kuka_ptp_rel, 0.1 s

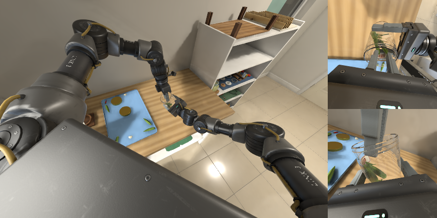R joints 64 -1 -115 71 19 -19 -132, 578 212 146, 51 82 -27, 81 -35 46, 82. L joints 98 35 -113 95 -59 11 -70, 552 222 198, -1 -23 -97, -66 -73 18, 24. Torso joints 883. Base. Head 26 53. Camera 118 32 720, 54 26 -80, 43 -90 0

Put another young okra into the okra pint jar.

R: PTP_REL {A1 -0.11, A2 -0.13, A3 -0.01, A4 -0.15, A5 0.11, A6 -0.26, A7 -0.13}
R: GRIP(70.1)
L: PTP_REL {A1 0.95, A2 3.06, A3 0.25, A4 2.97, A5 0.06, A6 -1.38, A7 2.10}
